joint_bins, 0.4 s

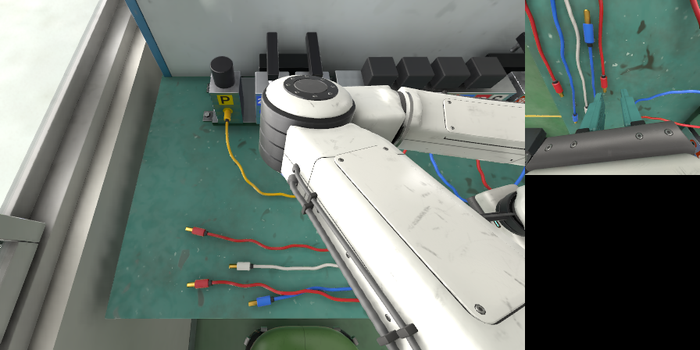R joints -31 73 103 129 -64 -78 -24, 576 -222 97, 4 -23 -97, 97 23 -1, 30. Torso joints 587. Base. Head 0 67. Camera 500 195 543, 39 0 -92, 0 -100 0

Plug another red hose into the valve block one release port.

136 124 133 130 137 129 131 82 128 128 128 128 128 128
